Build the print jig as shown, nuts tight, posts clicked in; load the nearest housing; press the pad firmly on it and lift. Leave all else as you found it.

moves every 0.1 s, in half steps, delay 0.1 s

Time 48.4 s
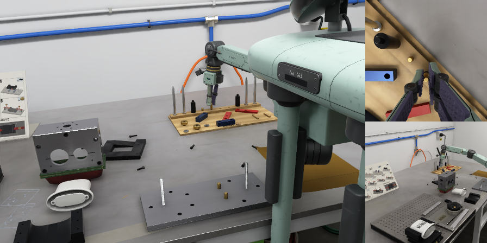C521 R526614614488599507552500585009e579572535

R486478400500474500500
R480492373499470501500
R479500363497468500500
R478502359497466500500
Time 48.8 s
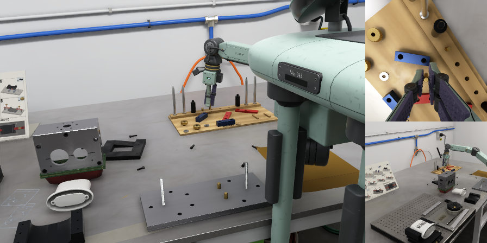C521 R522610592487599507535498594009e594566531

R479502363496466501500e550508487
R478502361496466501500e542518492
R479502363497466500500e530514495
R478502361497466500500
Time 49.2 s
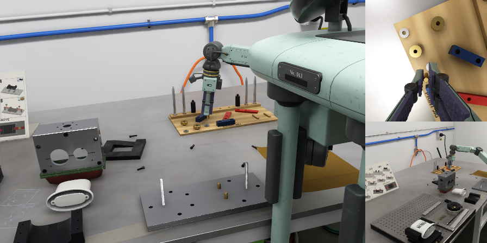C521 R517611564486599503512499599009e607566527

R478502361497466500500
R478502364497466500500
R477502363497466500500
R478502364497466500500
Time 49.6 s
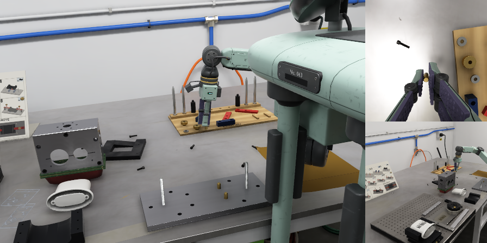C521 R513611536486599500488499599009e610566525

R478502361497466500500
R478502361497466500500
R477502360497466500500e446512524
R478502364497468500500e432518529
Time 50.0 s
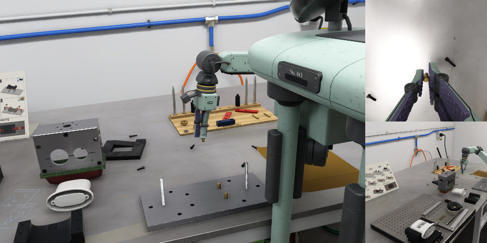C521 R508611508487599496465499594009e605564526

R478502361497466500500e418502522
R478500361499466499500e407486516
R478500361500466500500e384502517
R477502360499466501500e373500508
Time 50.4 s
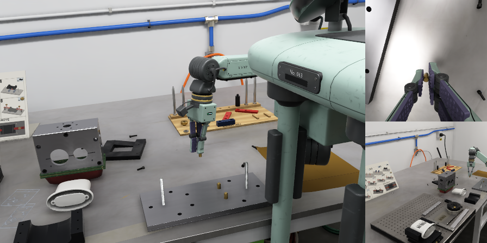C521 R504611479489599493444499583009e589564531

R478502361497466500500e358506500
R478500361497466500500e349498484
R478502361497466500500e337510471
R479504366497468500500e347504454
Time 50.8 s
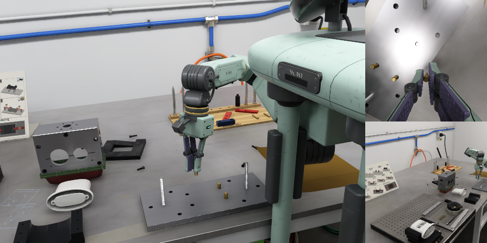C521 R499612451491599491426499567009e560564531

R481514380497474500500e360516448
R484520401499480501500e384524451
R492516443e434522471
hold
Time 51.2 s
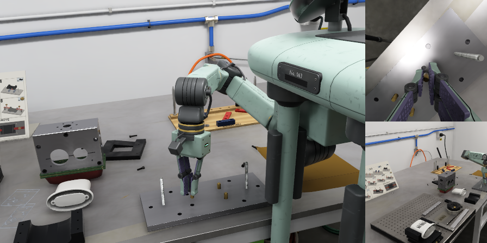C521 R496615428493599489415500553009e531566520

R499500499
hold
hold
hold
R500508500
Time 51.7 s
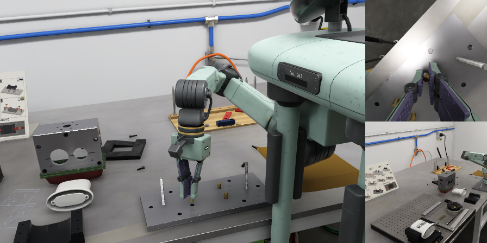C521 R496615427493599488415500553009e528567519

R499514499
R499514499
R500508500
R500504500
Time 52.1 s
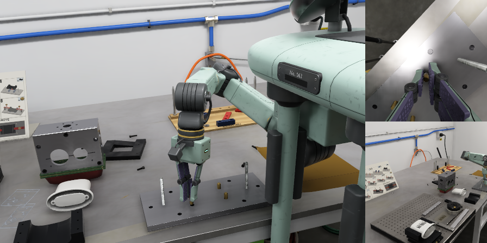C521 R496617427493599488415500553009e528568519

R497504500
R499502499
R503502497
R503502500
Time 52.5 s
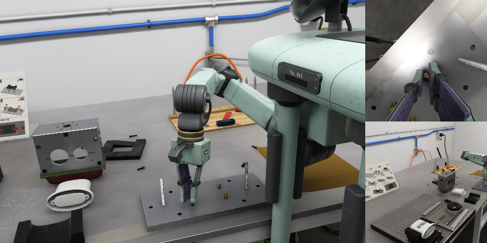C521 R496618427493599489415500553009e528568519

R501502504
R498502504
R496502501
R496510501
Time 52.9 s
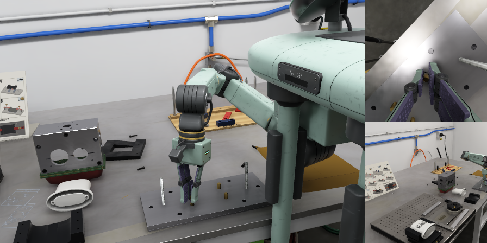C521 R496618427493599488415500553009e528568520

R500516500
R500514500
hold
hold
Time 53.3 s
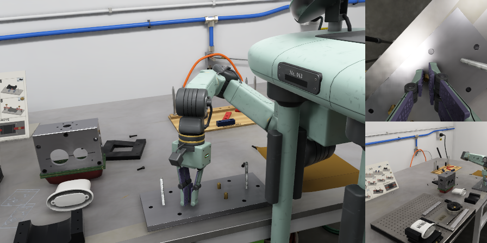C521 R496620427493599488415500553009e528569520

hold
R500500500500500500515
hold
hold
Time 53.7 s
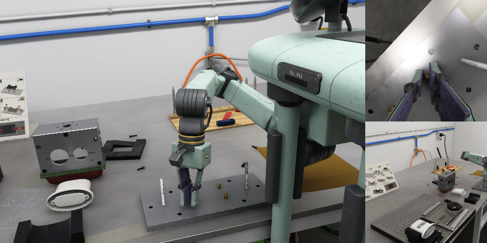C521 R496620427493599488415500553013e528569520

hold
hold
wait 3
R500488500
R500474506
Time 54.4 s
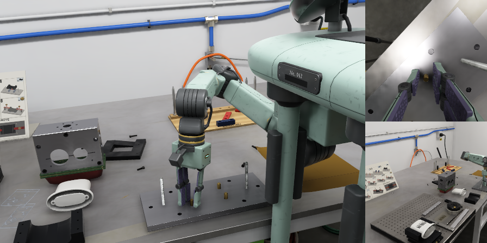C521 R496620427493599488415500553024e528569520

R503464543500510500500
R507460583500522500500
R513462617500530500500
R514470627500532500500e616528555
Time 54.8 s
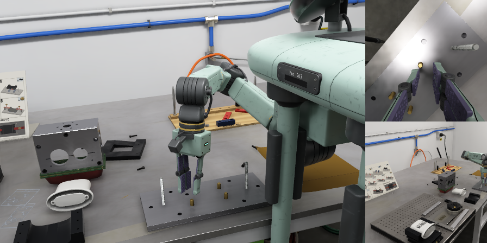C521 R496614436492599489419500559024e537568524

R514472635500534500500e619532546
R512474637501536499500e616530536
R514478635501534499500e616512519
R513482638501536499500e627494507
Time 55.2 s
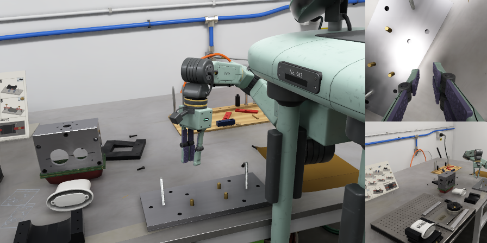C521 R499607463489599490435500576024e561574534

R515490640501536499500e616492498
R515496640501536499500e610482488
R513500641503534500500e596486484
R513500641503534500500
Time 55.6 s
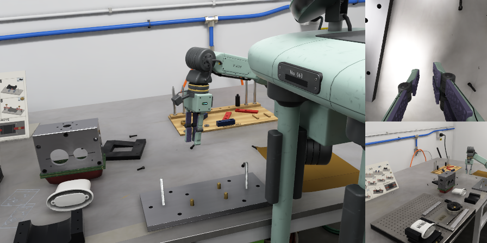C521 R502605491488599493457501590024e586574535

R513502641503536500500
R513502638501536499500
R515500642501536499500
R515500640503536500500
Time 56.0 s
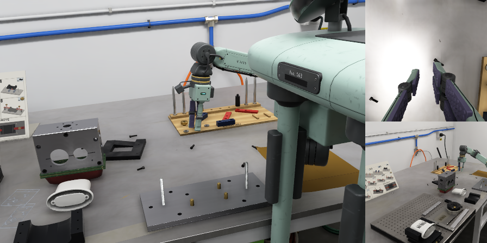C521 R505605520487599496480501598024e598575532

R513502638503534500500
R513502638503534500500
R515502642503536500500
R513502638503536500500
